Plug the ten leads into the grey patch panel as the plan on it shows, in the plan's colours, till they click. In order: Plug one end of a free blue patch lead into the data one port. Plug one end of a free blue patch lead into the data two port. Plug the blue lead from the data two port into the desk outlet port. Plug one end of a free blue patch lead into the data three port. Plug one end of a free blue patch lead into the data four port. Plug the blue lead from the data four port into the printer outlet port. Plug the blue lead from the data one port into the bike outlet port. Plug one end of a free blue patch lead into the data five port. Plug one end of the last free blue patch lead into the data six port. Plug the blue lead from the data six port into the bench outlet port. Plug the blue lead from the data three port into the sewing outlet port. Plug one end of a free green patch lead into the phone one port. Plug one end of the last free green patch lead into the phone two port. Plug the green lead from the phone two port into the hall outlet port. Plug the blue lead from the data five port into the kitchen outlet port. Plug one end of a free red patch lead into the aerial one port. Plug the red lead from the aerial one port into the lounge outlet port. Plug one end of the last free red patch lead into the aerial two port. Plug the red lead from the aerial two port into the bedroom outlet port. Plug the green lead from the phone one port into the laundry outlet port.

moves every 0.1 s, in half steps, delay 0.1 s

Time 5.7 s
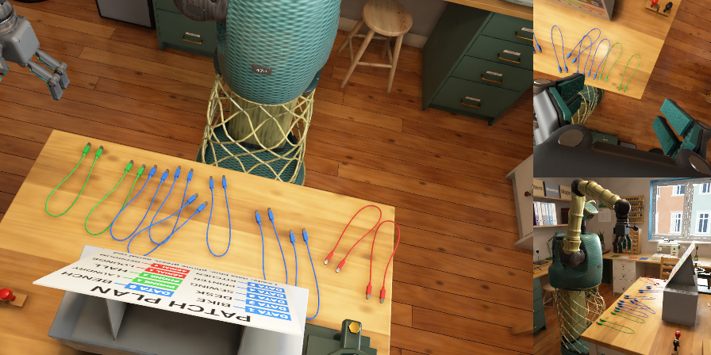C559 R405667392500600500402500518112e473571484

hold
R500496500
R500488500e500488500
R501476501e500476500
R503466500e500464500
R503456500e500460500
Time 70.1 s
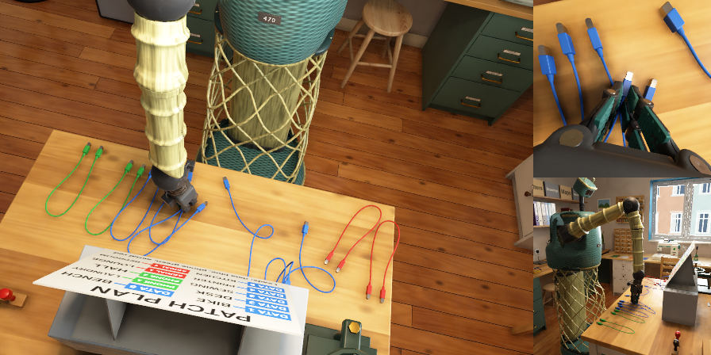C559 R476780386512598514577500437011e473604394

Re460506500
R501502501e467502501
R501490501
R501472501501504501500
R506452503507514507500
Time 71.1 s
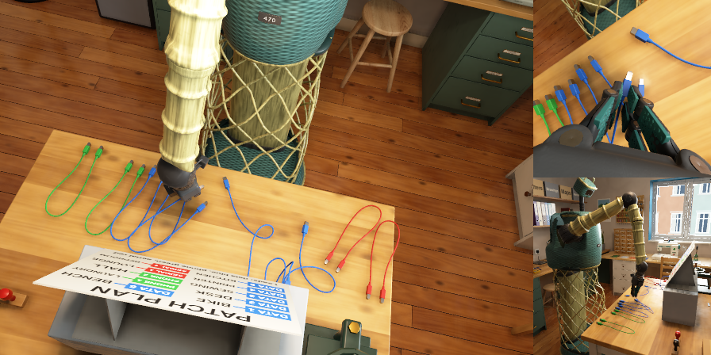C559 R479764387506596527550520416011e490593400

R523458503531554512500e520496506
R523462500534554509500e497502497
R524464496535556505500e493510493
R528470492535556502500e489518489
R531476486534554497500e476524484
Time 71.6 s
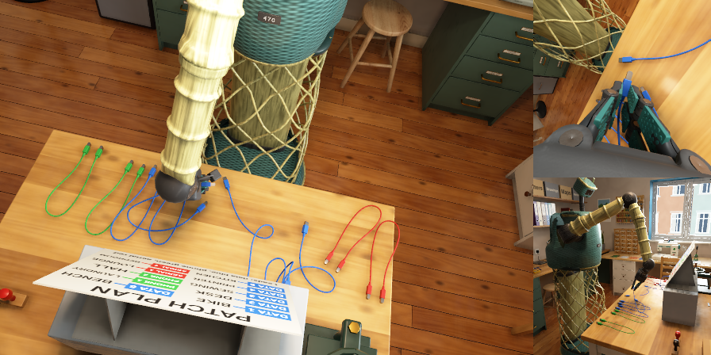C559 R487752387520584550498552414011e498593400

R530480479534554495500e461528480
R527486473533554490500e444532477
R527494471533556488500e429538474
R526500466530556485500e420542475
R524506465527556482500e410546477
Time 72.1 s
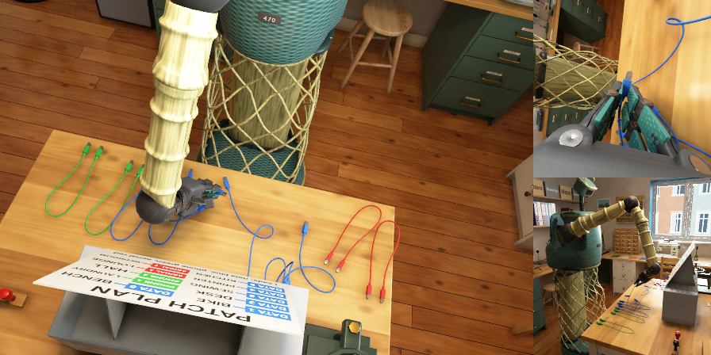C559 R495749380553565554466575443011e484602395

R522510465526556478500e403548481
R520512463524556476500e398550485
R517514461521556473500
R514516461519558473500
R514520461516558470500
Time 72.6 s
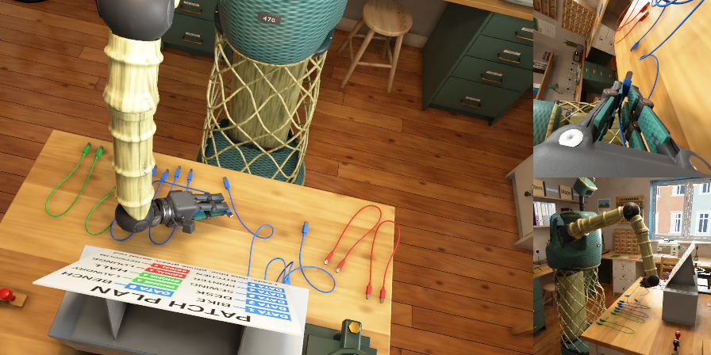C559 R500752371584542533464590476011e464613391

R513522459512556469500
R512524458510556468500e391572509
R512526455507558468500
R510528451503558466500
R509534444499552470500
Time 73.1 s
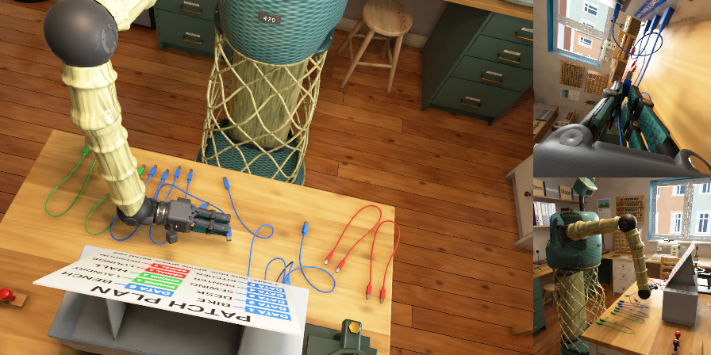C559 R504758359598513488487599499011e438631392

R512544429500536480500
R512548418499520490500
R512540421500510497500
R510528434
R506516455
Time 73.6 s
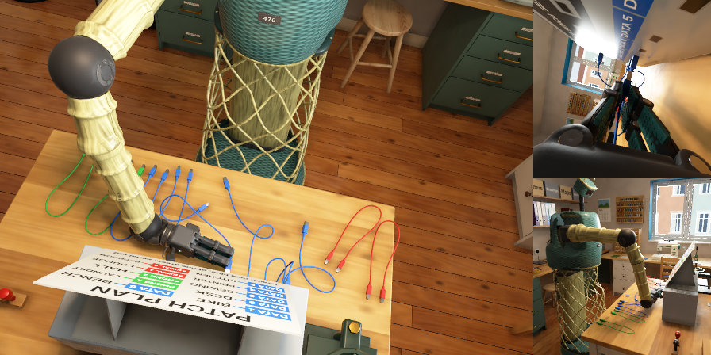C559 R507769338594500467500600500011e434655392

R502508473
R500504489
R499502496
hold
hold
R500500497
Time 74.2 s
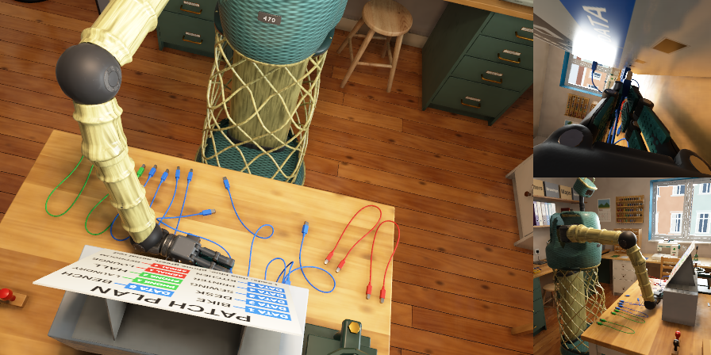C559 R507770334594500466500600501011e435656392

R499500493
R497500489
R499500487
R499500487
R499500490
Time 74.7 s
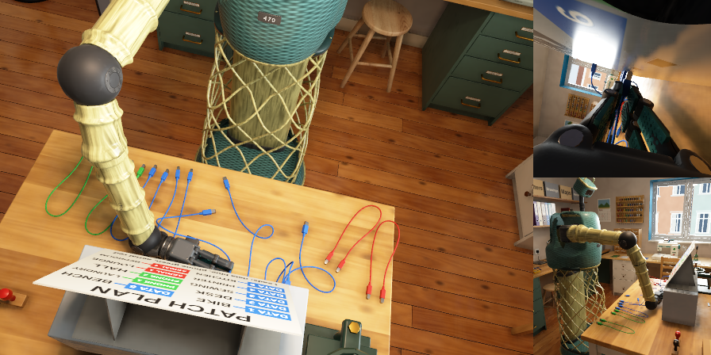C559 R507770332594500466500600501011e436657392

R499500493
hold
hold
hold
R497500491
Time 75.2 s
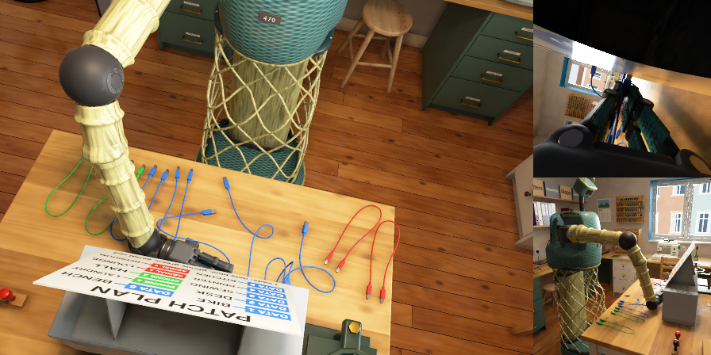C559 R507770331594500466500600500011e436658391

R497500486
R496500482
R497500480
R499500484
hold
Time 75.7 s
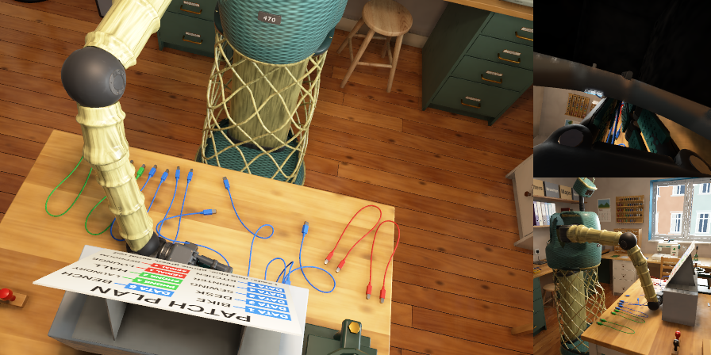C559 R506770329594500467500600500011e437658391

R499500496e489502503
R500500503
hold
R500500503
hold
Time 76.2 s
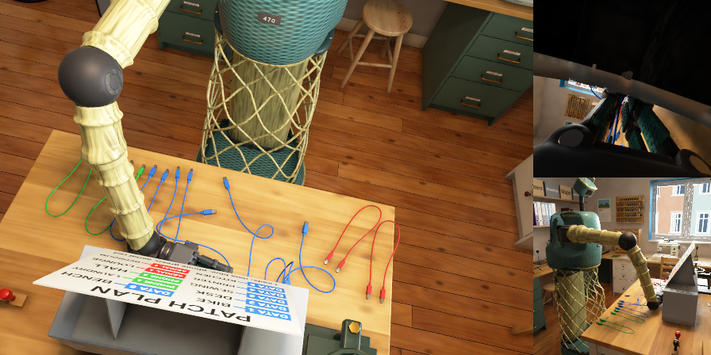C559 R506770329594500466500600500011e436658392

hold
R500500503500500500519
hold
hold
hold
R494500503
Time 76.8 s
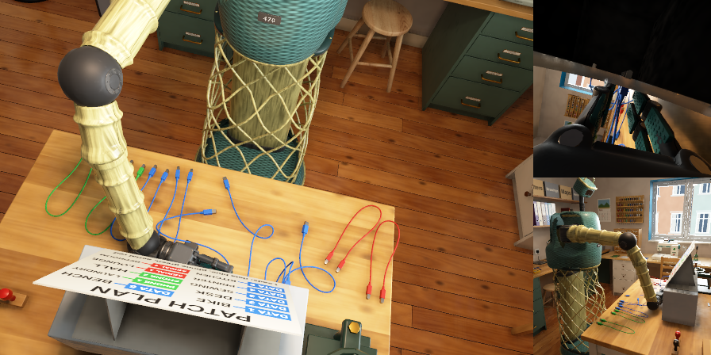C559 R506770329594500466500600500030e436658392

R484500507
R467498512
R448498515
R426498516
R409498519
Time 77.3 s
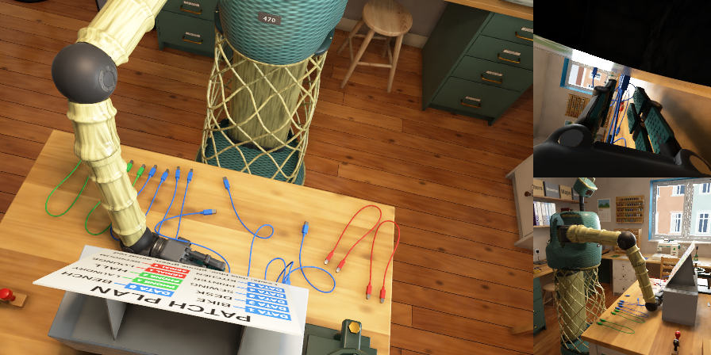C559 R499770332594501466500600500030e432657393

R397496520
R392494519e445496524
R398488516e446490525
R411476515e450482524
R432456511e462464518
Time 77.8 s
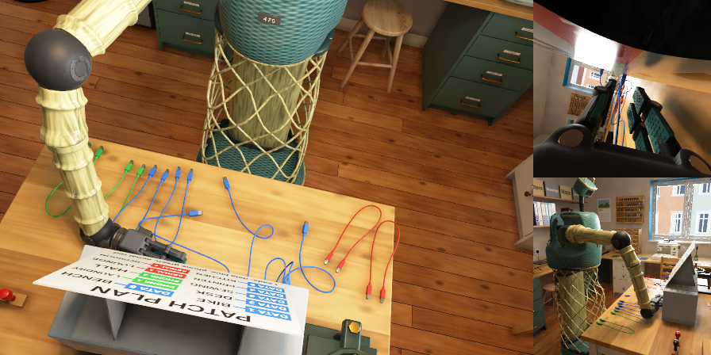C559 R472768337594501466500600501030e419655399

R455434508
R480418505
R500408503
R511410500
R516424502
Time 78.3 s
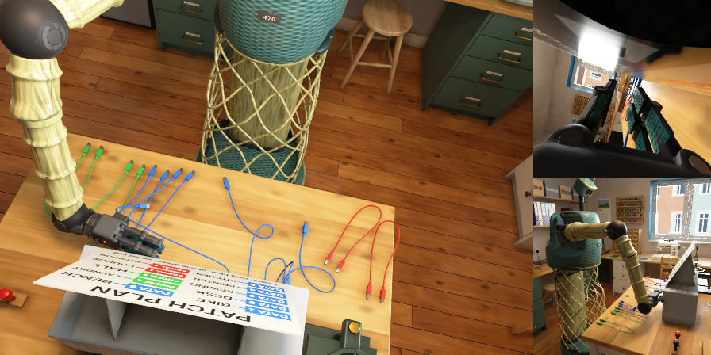C559 R462750339594501465500600500030e412638403

R516448502
R508476500
hold
hold
hold
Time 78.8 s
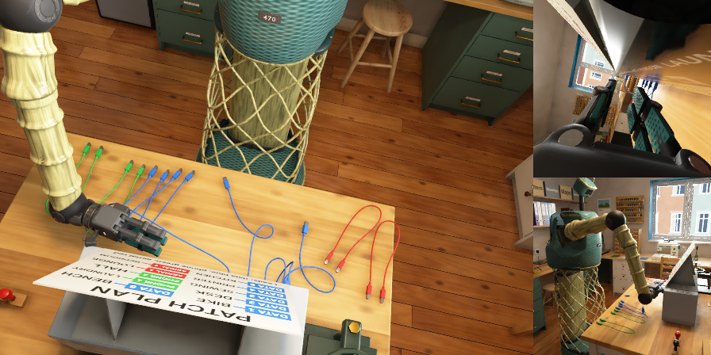C559 R464739339594501466500600500030e413627404

hold
hold
hold
hold
hold
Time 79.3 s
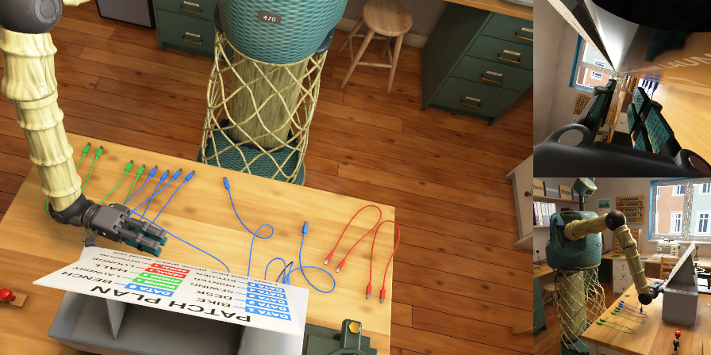C559 R464739339594500466500600500030e413627404

hold
hold
hold
hold
hold
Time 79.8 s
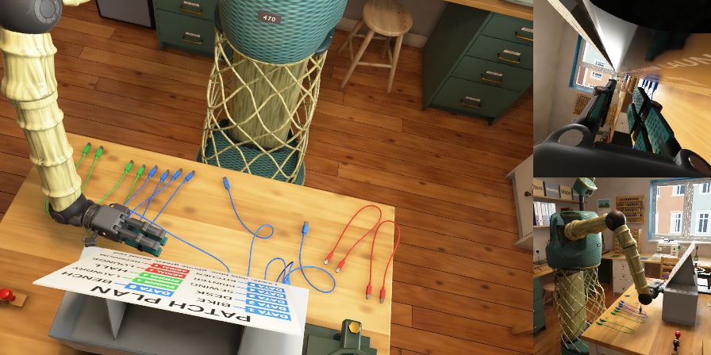C559 R464739339594500466500600500030e413627404

hold
hold
hold
hold
hold
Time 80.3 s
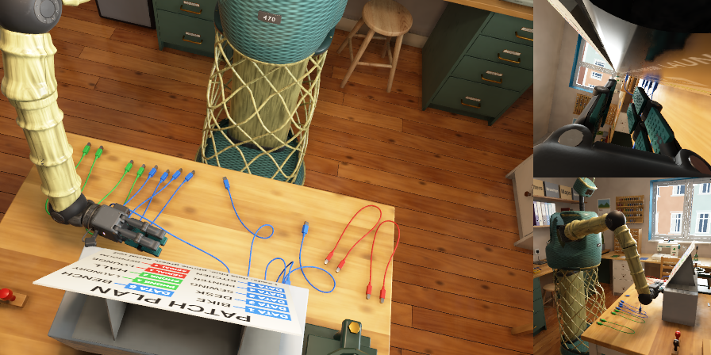C559 R464739339594500466500600500030e413627404

hold
hold
R503490503e493492507
R508480506
R521468510
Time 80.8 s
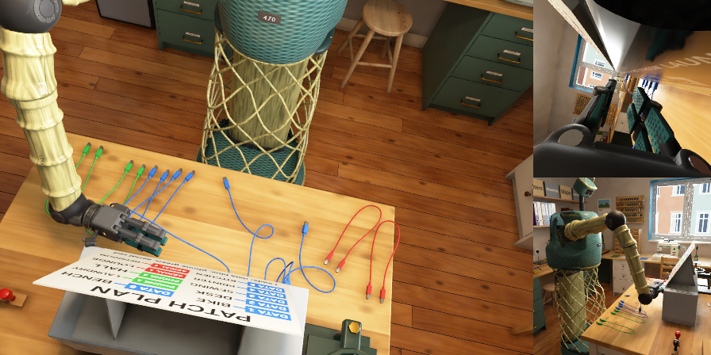C559 R464738339594500466500600500030e412626404

R539462517
R562468523
R578480528
R583492528
R585504526
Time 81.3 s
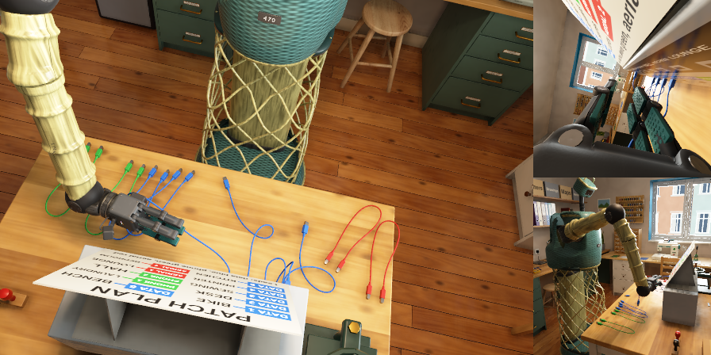C559 R479730345594500466500600500030e418617404

R586512522e528508483
R586520519e527518482
R581532513
R573544506
R565558501
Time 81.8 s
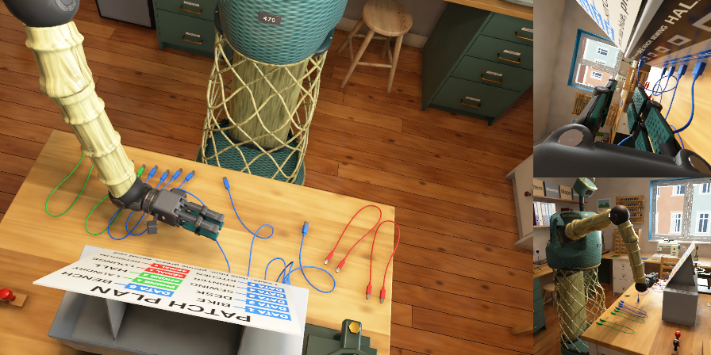C559 R500735349594500466500600500030e424620400

R555566496494500503500
R538554496472500511500
R521534496448500518500
R513522499435500522500
R513520499432502525500
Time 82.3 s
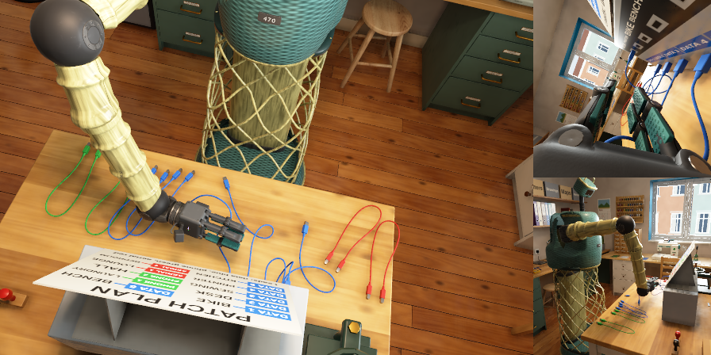C559 R512749349594500466493598480030e432634394

R513520499430502526500
R513518499432500525500e507516496
R511516497432500525500e503518497
R511516497432500525500
R513518496433500523500
